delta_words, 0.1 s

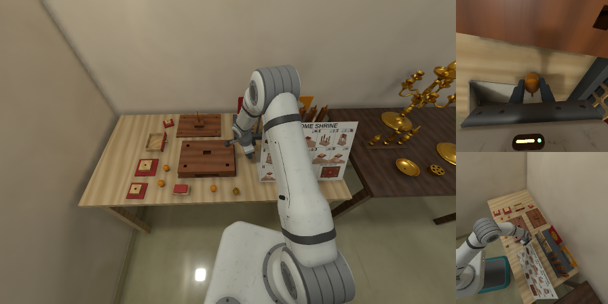R 112 780 559, 23 97 7, -28 0 96, 30. Base. Camera 819, 0 81 59, 100 0 0

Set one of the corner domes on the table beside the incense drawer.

R left 31 up 39 away 1 ccw 6 close 30
